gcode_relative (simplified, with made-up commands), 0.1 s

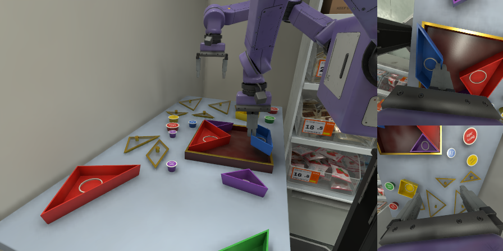R 520 -180 199, 0 0 -100, 96 27 0, 94. L 318 54 78, -8 0 -100, 99 9 -8, 2. Base. Camera 293 675 355, 32 -86 -40, -93 -36 1

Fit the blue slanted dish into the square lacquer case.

T2 G91 G1 X0.0 Y-0.1 Z-2.7 A0.0 B0.0 C0.0 S0.1
